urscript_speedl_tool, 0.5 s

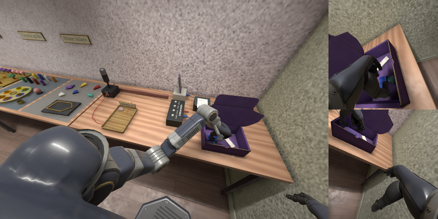R 424 496 9, 0 100 0, 50 0 87, 96, tips 15 -12 123, 21 106 124, 4 106 125, -13 107 122, -28 104 102. L 301 555 326, 0 100 0, -100 0 -7, 23, tips 16 -21 107, 17 -73 108, 6 -44 74, -10 -41 65, -22 -39 59. Base. Head 30 44. Camera 627, 0 70 72, 100 0 0

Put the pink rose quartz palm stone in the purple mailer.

speedl(in_tool([0.000, 0.000, 0.000, 0.00, 0.00, 0.00]), a=5) # right
rq_move(0) # right
set_thumb([0.000, 0.000, 0.000]) # right
set_index([0.000, 0.000, 0.000]) # right
set_middle([0.000, 0.000, 0.000]) # right
set_ring([0.000, 0.000, 0.000]) # right
set_little([0.000, 0.000, 0.000]) # right
speedl(in_tool([0.000, 0.000, -0.112, 0.00, 0.00, 0.00]), a=5) # left
rq_move(195) # left
set_thumb([0.000, 0.000, 0.000]) # left
set_index([0.000, 0.000, 0.000]) # left
set_middle([0.000, 0.000, 0.000]) # left
set_ring([0.000, 0.000, 0.000]) # left
set_little([0.002, 0.000, 0.002]) # left
set_base([0.000, 0.000, 0.000])
set_head([0.00, 0.00])
